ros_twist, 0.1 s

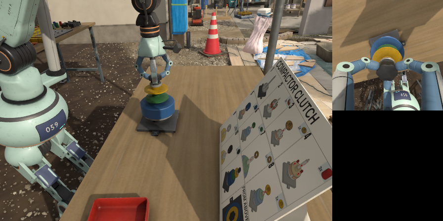R 496 116 173, 0 0 -100, -52 -85 0, 37, tips 0 -28 132, 23 13 132, -22 12 132. Base. Camera 838 -500 480, -38 76 -52, 91 41 -6

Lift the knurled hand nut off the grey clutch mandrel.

twist: {linear: {x: 0.000, y: 0.000, z: 0.000}, angular: {x: 0.00, y: 0.01, z: 0.09}}
gripper: {position: 0.021}
thumb: {thumb_x: 0.000, thumb_y: 0.000, thumb_z: 0.000}
index: {index_x: -0.015, index_y: -0.006, index_z: -0.015}
middle: {middle_x: 0.027, middle_y: -0.011, middle_z: -0.019}
cmd_vel: {linear: {x: 0.000, y: 0.000}, angular: {z: 0.00}}
